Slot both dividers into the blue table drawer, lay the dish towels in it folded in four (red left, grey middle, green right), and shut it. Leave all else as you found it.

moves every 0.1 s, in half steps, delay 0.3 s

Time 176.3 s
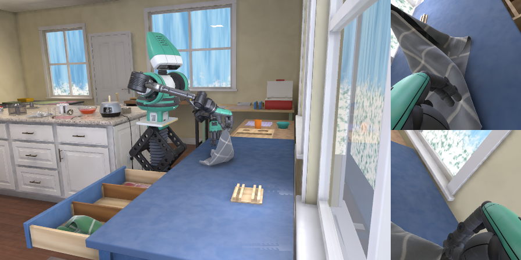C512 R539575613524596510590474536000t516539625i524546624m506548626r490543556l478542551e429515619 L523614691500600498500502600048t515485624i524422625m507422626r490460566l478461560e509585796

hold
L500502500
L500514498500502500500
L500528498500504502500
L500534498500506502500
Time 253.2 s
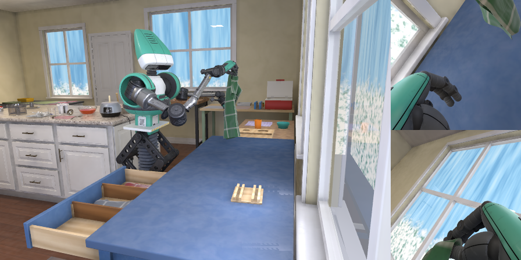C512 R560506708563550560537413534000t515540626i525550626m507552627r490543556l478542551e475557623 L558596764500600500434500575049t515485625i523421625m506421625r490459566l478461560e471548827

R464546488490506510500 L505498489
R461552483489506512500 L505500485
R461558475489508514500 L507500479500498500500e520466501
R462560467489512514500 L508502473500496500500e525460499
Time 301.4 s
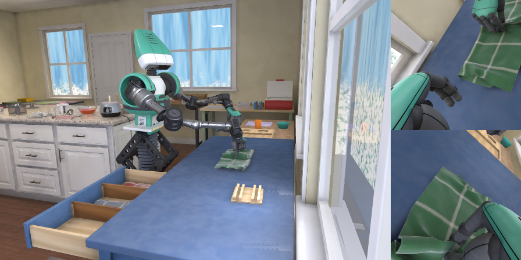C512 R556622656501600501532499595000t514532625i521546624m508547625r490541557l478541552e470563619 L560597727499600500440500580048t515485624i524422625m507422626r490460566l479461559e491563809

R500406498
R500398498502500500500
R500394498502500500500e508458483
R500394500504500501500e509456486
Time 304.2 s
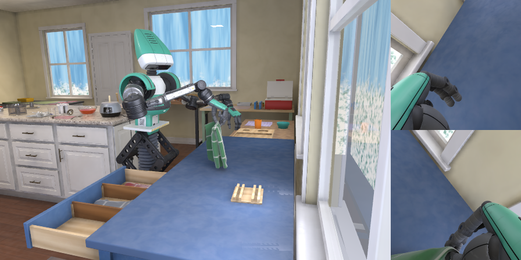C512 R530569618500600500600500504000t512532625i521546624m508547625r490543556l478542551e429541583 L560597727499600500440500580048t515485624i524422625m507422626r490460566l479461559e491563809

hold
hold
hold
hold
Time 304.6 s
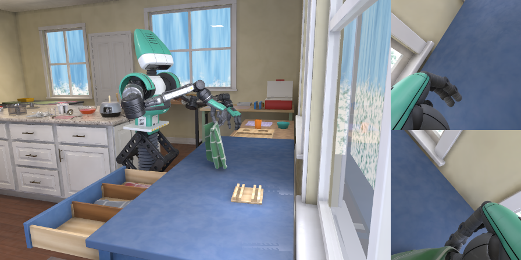C512 R529569617500600500600500500000t512532625i521546624m508547625r490543556l478542551e428541583 L560597727499600500440500580048t515485624i524422625m507422626r490460566l479461559e491563809

hold
hold
hold
hold
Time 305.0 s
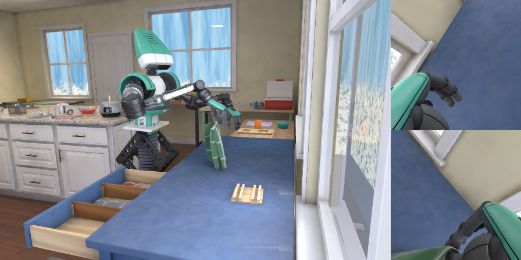C512 R529569617500600500600500500000t512532625i521546624m508547625r490543556l478542551e428541583 L560597727499600500440500580048t515485624i524422625m507422626r490460566l479461559e491563809

hold
hold
hold
hold
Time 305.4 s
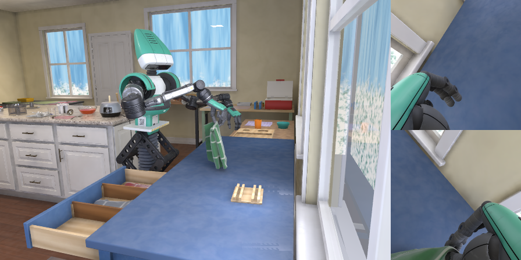C512 R529569617500600500600500500000t512532625i521546624m508547625r490543556l478542551e428541583 L560597727499600500440500580048t515485624i524422625m507422626r490460566l479461559e491563809

hold
hold
hold
B495500500
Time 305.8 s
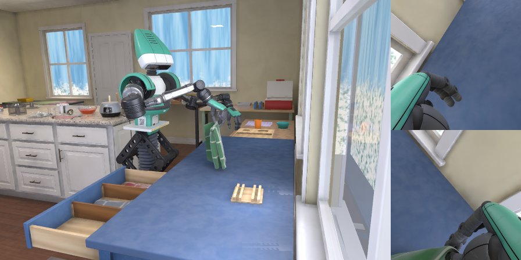C512 R529569617500600500600500500000t512532625i521546624m508547625r490543556l478542551e428541583 L560597727499600500440500580048t515485624i524422625m507422626r490460566l479461559e491563809

B486500500
B474499500
B462499499
B452499499
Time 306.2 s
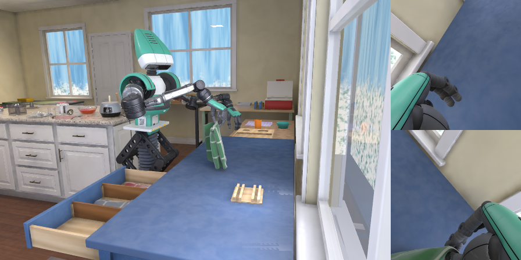C512 R529570617499600500600501500000t512532625i521546624m508547625r490543556l478542551e426541584 L559597727499600500440499580048t515485624i524422625m507422626r490460566l479461559e489563809

B444499499
B439498499
B436498499
B434499499
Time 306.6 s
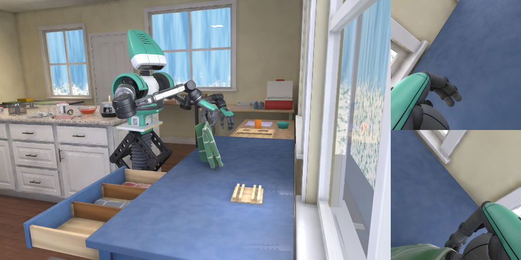C512 R515570621499600501600501500000t512532625i521546624m508547625r490543556l478542551e414541588 L546597731499600500440499580048t515485624i524422625m507422626r490460566l479461559e477563813

B435499499
B438499499
B443498499
B451499499
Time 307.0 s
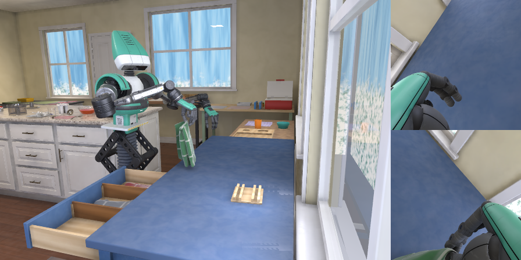C512 R484569629500600500600500499000t512532625i521546624m508547625r490543556l478542551e380541598 L516597739499600500441500580048t515485624i524422625m507422626r490460566l479461559e444563823

B460499499
B471499500
B482499500
hold
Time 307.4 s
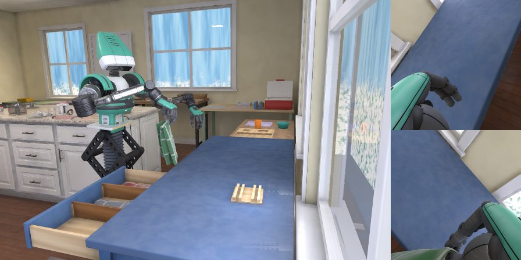C512 R463569636500600500600500499000t512532625i521546624m508547625r490543556l478542551e363541603 L495597746500600500441500581048t515485624i524422625m507422626r490460566l479461559e428563828

B499496498
B501489495
B499481492
B498474489
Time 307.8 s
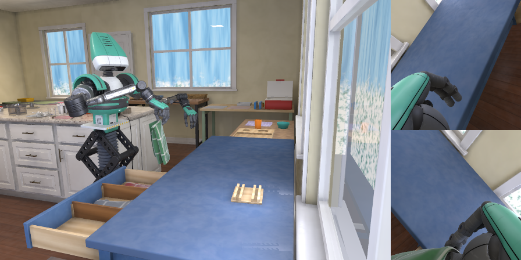C512 R455569638500600500600500499000t512532625i521546624m508547625r490543556l478542551e355541605 L486596748500600500441500581048t515485624i524422625m507422626r490460566l479461559e419563830

B497467486
B497461483
B497457481
B497452479
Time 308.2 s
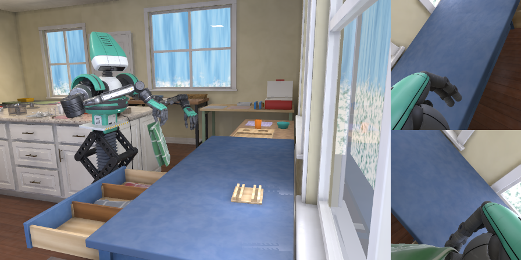C512 R450569627500600500600500496000t512532625i521546624m508547625r490543556l478542551e347541595 L485597736499600500443500582048t515485624i524422625m507422626r490460566l479461559e419563818

B497448478
B497445476
B496443475
B495441474
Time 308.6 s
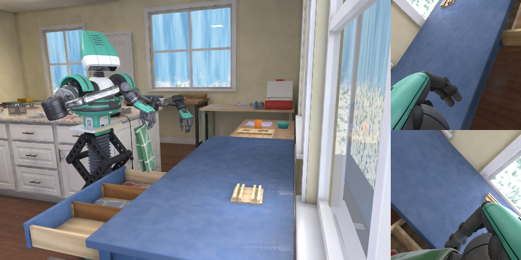C512 R438569607500600500600500491000t512532625i521546624m508547625r490543556l478542551e335541582 L478597714499600500447500585048t515485624i524422625m507422626r490460566l479461559e417563801

B495440474
B496440474
B496442475
B496444476
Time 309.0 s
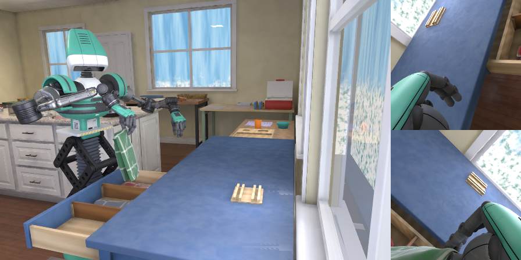C512 R419569578500600500599500484000t512532625i521546624m508547625r490543556l478542551e314541561 L467597682499600500454500589048t515485624i524422625m507422626r490460566l479461559e412563774

B496447477
B497451479
B497455481
B498460483
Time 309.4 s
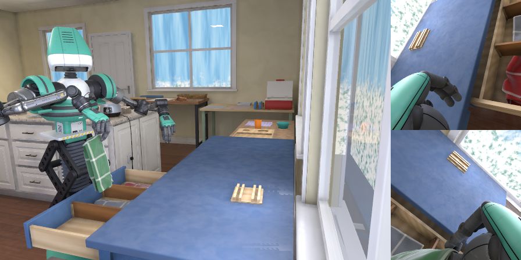C512 R397569551500600501597500476000t512532625i521546624m508547625r490543556l478542551e292541542 L453597651499600500460500592048t515485624i524422625m507422626r490460566l479461559e405563747

B498466485
B498473488
B499480491
B500487494
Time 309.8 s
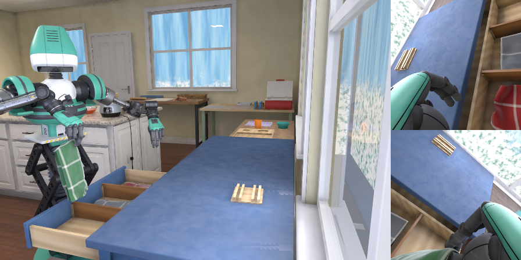C512 R377569528500600501595500470000t512532625i521546624m508547625r490543556l478542551e270541525 L439597625500600500466500594048t515485624i524422625m507422626r490460566l479461559e397563722

hold
hold
hold
hold
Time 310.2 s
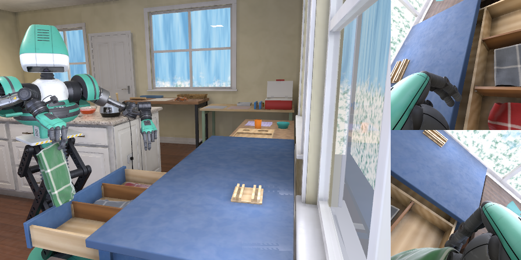C512 R369569521500600501595500468000t512532625i521546624m508547625r490543556l478542551e264541521 L434597616500600500469500595048t515485624i524422625m507422626r490460566l479461559e395563715

hold
hold
hold
hold
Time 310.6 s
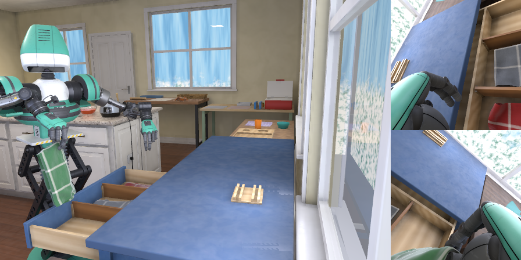C512 R370569521500600500595500468000t512532625i521546624m508547625r490543556l478542551e264541521 L434597616499600500469500595048t515485624i524422625m507422626r490460566l479461559e395563715

hold
hold
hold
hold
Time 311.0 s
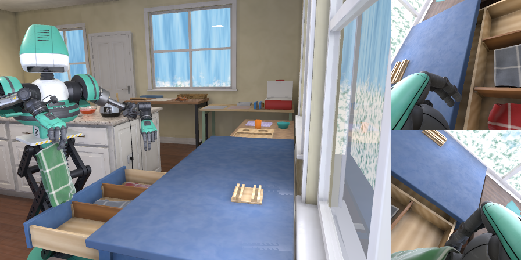C512 R370569521500600500595500468000t512532625i521546624m508547625r490543556l478542551e264541521 L434597616499600500469500595048t515485624i524422625m507422626r490460566l479461559e395563715

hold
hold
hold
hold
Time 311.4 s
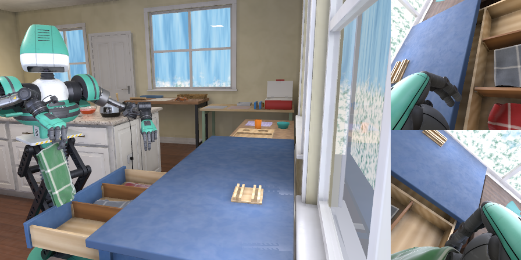C512 R370569521500600500595500468000t512532625i521546624m508547625r490543556l478542551e264541521 L434597616499600500469500595048t515485624i524422625m507422626r490460566l479461559e395563715

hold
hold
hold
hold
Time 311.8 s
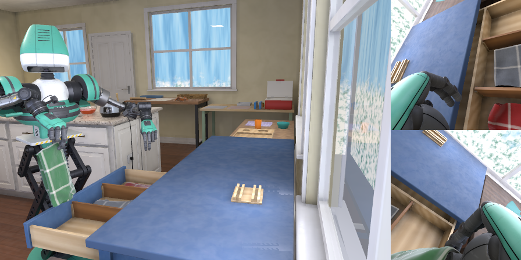C512 R370569521500600500595500468000t512532625i521546624m508547625r490543556l478542551e264541521 L434597616499600500469500595048t515485624i524422625m507422626r490460566l479461559e395563715

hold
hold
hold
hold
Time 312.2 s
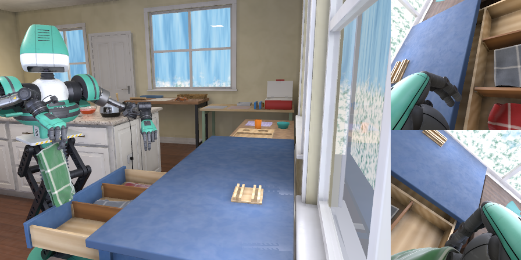C512 R370569521500600500595500468000t512532625i521546624m508547625r490543556l478542551e264541521 L434597616499600500469500595048t515485624i524422625m507422626r490460566l479461559e395563715

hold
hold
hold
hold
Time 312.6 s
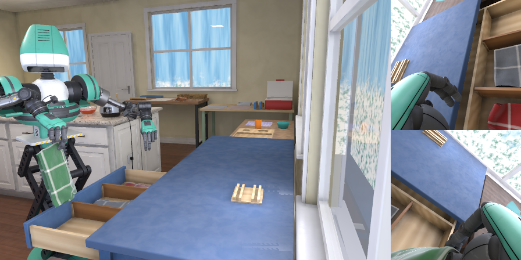C512 R370569521500600500595500468000t512532625i521546624m508547625r490543556l478542551e264541521 L434597616499600500469500595048t515485624i524422625m507422626r490460566l479461559e395563715

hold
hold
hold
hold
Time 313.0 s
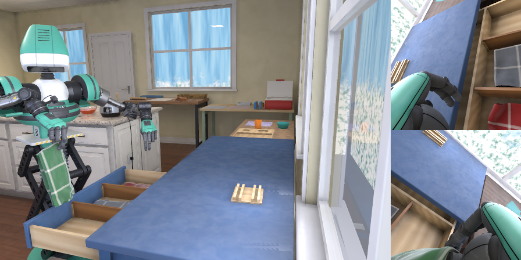C512 R370569521500600500595500468000t512532625i521546624m508547625r490543556l478542551e264541521 L434597616499600500469500595048t515485624i524422625m507422626r490460566l479461559e395563715

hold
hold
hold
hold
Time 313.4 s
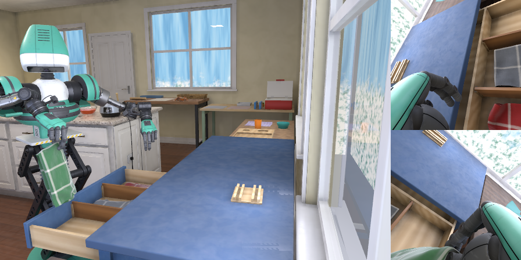C512 R370569521500600500595500468000t512532625i521546624m508547625r490543556l478542551e264541521 L434597616499600500469500595048t515485624i524422625m507422626r490460566l479461559e395563715

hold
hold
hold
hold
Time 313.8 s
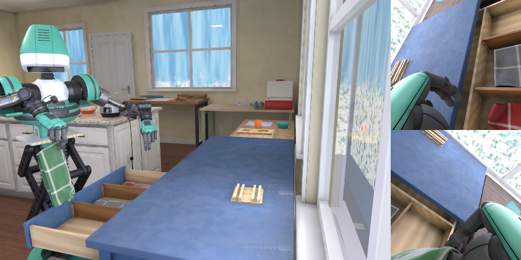C512 R370569521500600500595500468000t512532625i521546624m508547625r490543556l478542551e264541521 L434597616499600500469500595048t515485624i524422625m507422626r490460566l479461559e395563715

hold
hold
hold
R500522500500502500500
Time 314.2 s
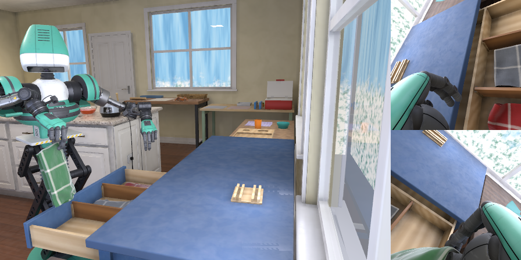C512 R370569521500600500595500468000t512532625i521546624m508547625r490543556l478542551e264541521 L434597616499600500469500595048t515485624i524422625m507422626r490460566l479461559e395563715

R500548500500504500500
R500570500500508500500
R498580500498514500500
R491582504498522500500
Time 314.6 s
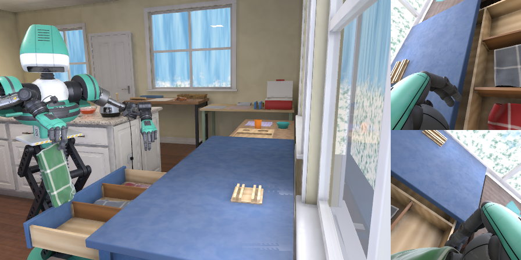C512 R370571521500600500595500467000t512532625i521546624m508547625r490543556l478542551e263541521 L434597616499600500469500595048t515485624i524422625m507422626r490460566l479461559e395563715

R482576508500530500500
R462564514500524500500
R442552520500514500500
R434548522500508500500
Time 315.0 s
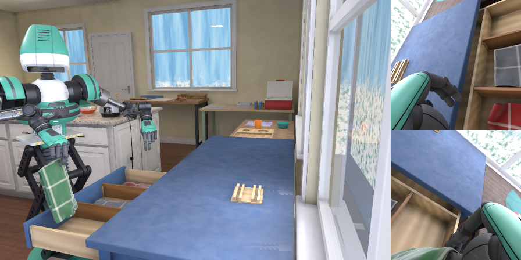C512 R369587521500600500591500458000t512532625i521546624m508547625r490543556l478542551e262546523 L434597616499600500469500595048t515485624i524422625m507422626r490460566l479461559e395563715

R444550520500506500500
R484556507498502502500
R527562492498496502500
R553560481500492502500
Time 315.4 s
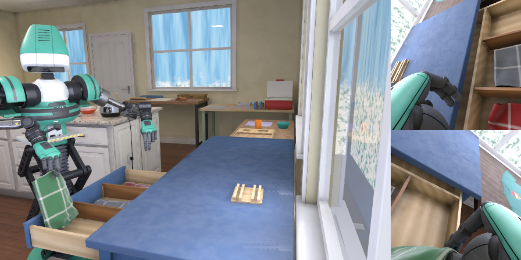C512 R359600525500600500584500446000t512532625i521546624m508547625r490543556l478542551e253545525 L434597616499600500469500595048t515485624i524422625m507422626r490460566l479461559e395563715

R565554478498492500500e558540499
R566552478495490495500
R562552479494490492500
R560556479494488490500
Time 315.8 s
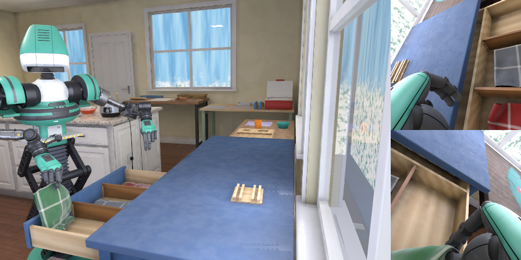C512 R363614523499600499586500449000t512532625i521546624m508547625r490543556l478542551e259553526 L434597616499600500469500595048t515485624i524422625m507422626r490460566l479461559e395563715

R560558479494488490500
R558556480494490490500
R553552481492492490500
R547550482492492492500
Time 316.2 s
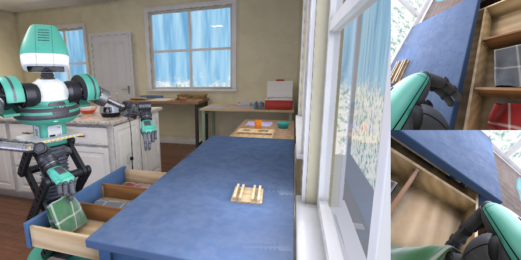C512 R375624519504600496589495455000t512532625i521546624m508547625r490543556l478542551e268559527 L434597616499600500469500595048t515485624i524422625m507422626r490460566l479461559e395563715

R542550485494494492500
R542548485494494492500
R542548487494494492500
R542546485494496492500
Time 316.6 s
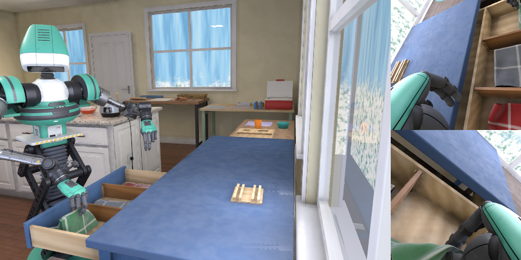C512 R387636515509599492592488462000t512532625i521546624m508547625r490543556l478542551e278566531 L434597616499600500469500595048t515485624i524422625m507422626r490460566l479461559e395563715

R540544485494496490500
R534538487495496493500
R527530490495496495500
R516516493
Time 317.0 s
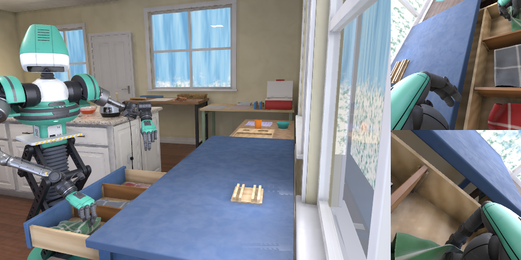C512 R396647512515598489592482466000t512532625i521546624m508547625r490543556l478542551e288571536 L434597616499600500469500595048t515485624i524422625m507422626r490460566l479461559e395562715

hold
hold
R500500500
hold
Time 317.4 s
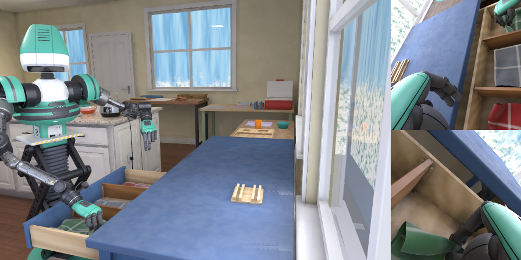C512 R402653510519597486593478469000t512532625i521546624m508547625r490543556l478542551e296573540 L434597616499600500469500595048t515485624i524422625m507422626r490460566l479461559e395563715

hold
R502500498
Rt505522493i500493497m498494496r500499501l501499501
R504500499500500498500t504512497i503507502m498503499r500499502l500500503
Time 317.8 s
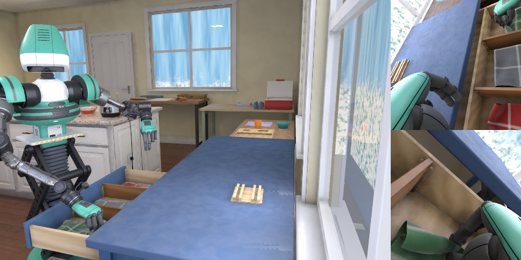C512 R402653510519597486593478469000t512532625i521546624m508547625r490543556l478542551e296574540 L434597616499600500469500595048t515485624i524422625m507422626r490460566l479461559e395562715

Rt503502499i502514501m499512500r500497506l501498507
R504500499t502499500i501516502m500514500r500498506l501498507
R507500497t502496500i500516500m499513500r500499504
R513500495498500498500i500508499m499506500r500500502
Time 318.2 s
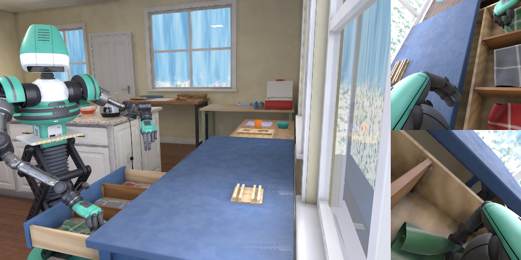C512 R403653510519597486592477469001t513533625i523548625m507550625r490542557l478542553e297574541 L434597616499600500469500595048t515485624i524422625m507422626r490460566l479461559e395563715

R520500492499500496500t500498500i500502499m499501500r500500502l500500501
R522496493499500496500r500500502
R520486492499500496500t500502500i500501500m500501500r500500503
R512464494t500506499i500499500m500499500r500500501
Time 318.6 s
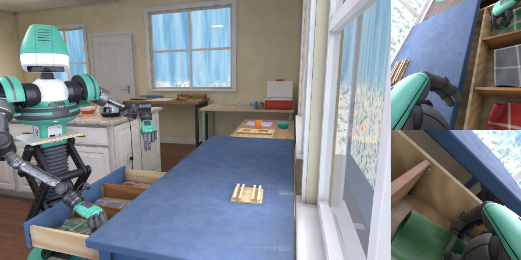C512 R405653509521597486592476469018t515531624i524564625m506564625r490540563l479539559e299573542 L434597616499600500469500595048t515485624i524422625m507422626r490460566l479461559e395563715

R502442498502500498500t501511497i499497499m500497498r500500498l500500497
R494420501505500503500t500498500i500499500m500499500r500500501l500499500e462464452
R487406503506498508500i500500501e461450446
R480402506508498510500l500500502e462444450
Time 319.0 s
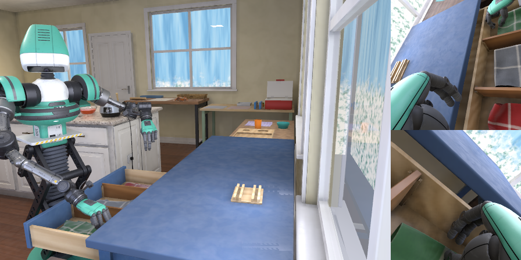C512 R408648508523596486592474470014t515534624i524563625m506563625r490540565l479539559e302572542 L434597616499600500469500595048t515485624i524422625m507422626r490460566l479461559e395563715

R477400509509498512500
R477406509509498514500
R480414508509498514500
R485432505508500512500
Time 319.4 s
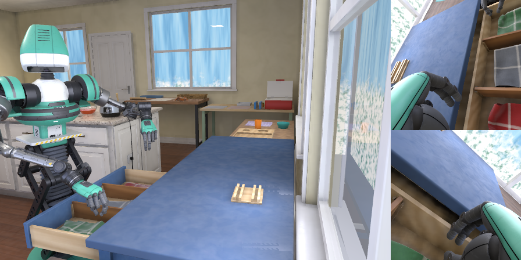C512 R405629509518598490593480469016t515532624i524563626m506562625r490540566l478539559e294563532 L434597616499600500469500595048t515485624i524422625m507422626r490460566l479461559e395563715

R489454504506500508500
R493478503
hold
hold
